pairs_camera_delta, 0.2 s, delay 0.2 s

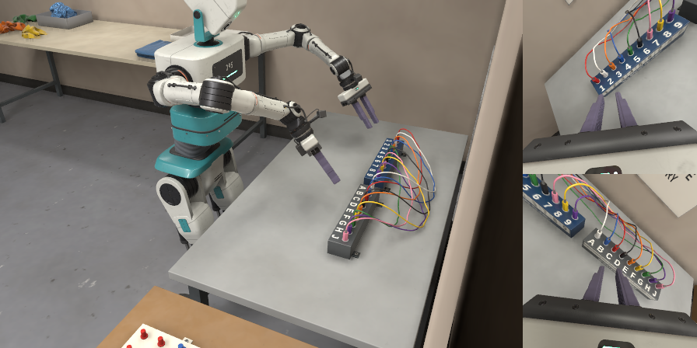R 237 13 1507, 58 79 19, -1 24 -97, 28. L 438 -203 1846, 53 82 20, -76 57 -32, 28. Base. Camera 923, -2 -85 -52

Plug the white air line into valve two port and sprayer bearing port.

R: position x=-44 y=+9 z=-28 rotation rx=-7.8 ry=-15.3 rz=+2.6 | L: position x=-20 y=-17 z=+13 rotation rx=+12.4 ry=+10.2 rz=+6.6 | base forward=+0 left=+0 turn_left=+0.0
